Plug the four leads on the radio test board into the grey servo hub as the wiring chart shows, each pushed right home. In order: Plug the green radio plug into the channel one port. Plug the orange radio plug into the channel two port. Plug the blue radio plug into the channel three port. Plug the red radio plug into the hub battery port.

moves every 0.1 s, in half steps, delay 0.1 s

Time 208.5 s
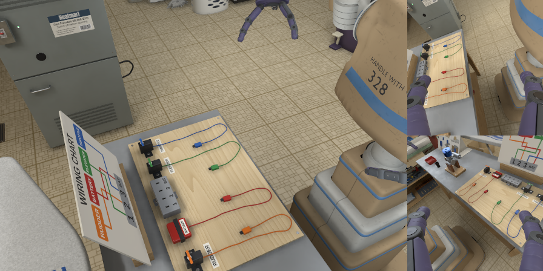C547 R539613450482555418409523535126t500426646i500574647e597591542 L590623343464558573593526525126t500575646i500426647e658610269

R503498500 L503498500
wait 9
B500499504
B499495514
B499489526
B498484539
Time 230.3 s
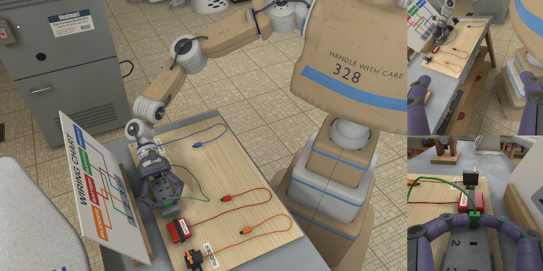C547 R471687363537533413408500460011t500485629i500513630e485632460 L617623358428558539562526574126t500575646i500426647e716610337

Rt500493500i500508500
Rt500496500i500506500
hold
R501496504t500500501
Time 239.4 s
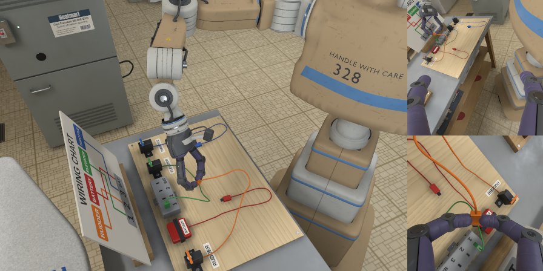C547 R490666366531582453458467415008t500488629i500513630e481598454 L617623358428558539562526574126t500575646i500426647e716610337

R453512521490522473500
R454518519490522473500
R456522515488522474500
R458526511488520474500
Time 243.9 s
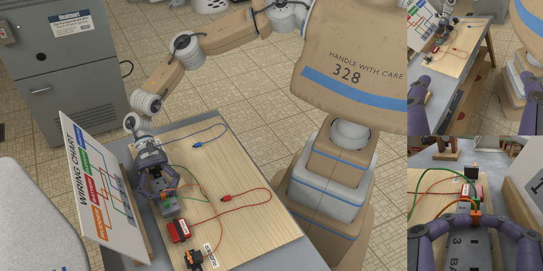C547 R468687370537534414408499461008t500488630i500513630e485632465 L617623358428558539562526574126t500575646i500426647e716610337

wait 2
Rt500512492i500480488
Rt500504498i500493497
Rt500499500i500501500
Rt500497500i500503500
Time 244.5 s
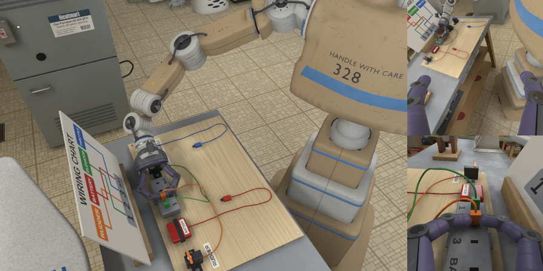C547 R468687370537534413408498461009t500487630i500513630e485632464 L617623358428558539562526574126t500575646i500426647e716610337

Rt500495500i500505500
Rt500493500i500507500
Ri500505500
Rt500497500
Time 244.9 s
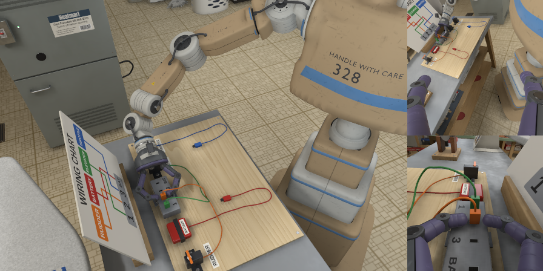C547 R468687370537534413408498461022t500481630i500519631e485632464 L617623358428558539562526574126t500575646i500426647e716610337

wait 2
Rt500501500
R500494507
R498490514
R494480525502496506500
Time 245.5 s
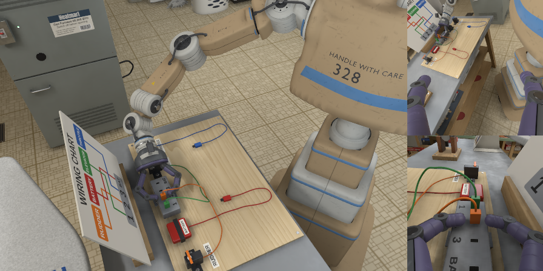C547 R468687370537534413408498461024t500479630i500520631e485632465 L617623358428558539562526574126t500575646i500426647e716610337

R491472532504490512500
R494464532507484520500
R497458530511480524500
R501458532512478526500
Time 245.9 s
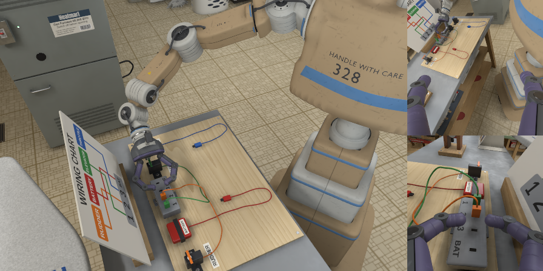C547 R466682376539540417411492455024t500480630i500520630e483625469 L617623358428558539562526574126t500575646i500426647e716610337

R506456531512478529500
R513458530512478529500
R516460531512478526500
R520464533512478526500
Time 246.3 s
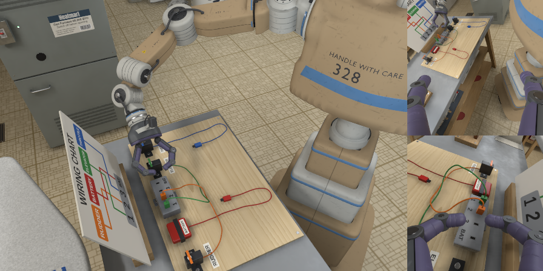C547 R467674383541555427423478440024t500480630i500520630e480613472 L617623358428558539562526574126t500575646i500426647e716610337

R522468533513476528500
R525472536513476528500
R528476537512478526500
R529482538512478526500
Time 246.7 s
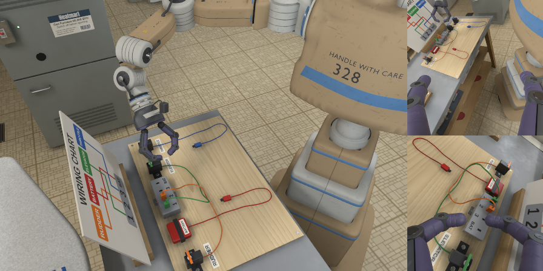C547 R471668391539569439439470427024t500480630i500520630e480605477 L617623358428558539562526574126t500575646i500426647e716610337

R529488538513478528500
R529492538513478528500
R529496541512478529500
R529502541510478527500e505488516
